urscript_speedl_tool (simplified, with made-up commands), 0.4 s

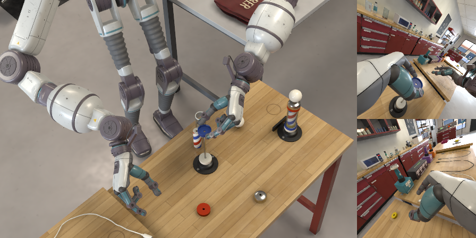R -183 1421 856, 65 64 -40, -52 0 -85, 38, tips 21 18 153, 21 98 155, 9 54 93. L 8 1364 1091, -81 50 -31, -35 1 94, 25, tips 23 -27 154, 22 -88 155, 9 -56 80. Base. Camera 1565, -5 77 64, 100 6 0

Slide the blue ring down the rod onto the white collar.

right: speedl(in_tool([0.000, 0.000, 0.000, 0.00, 0.00, 0.00]), a=5)
right: rq_move(173)
right: set_thumb([0.000, 0.000, 0.000])
right: set_index([0.000, 0.000, 0.000])
right: set_middle([0.000, 0.000, 0.000])
left: speedl(in_tool([-0.054, 0.001, 0.034, 0.00, 0.00, 0.00]), a=5)
left: rq_move(234)
left: set_thumb([0.001, -0.006, 0.000])
left: set_index([0.000, 0.006, 0.000])
left: set_middle([0.000, 0.000, -0.003])
set_base([0.000, 0.000, 0.000])
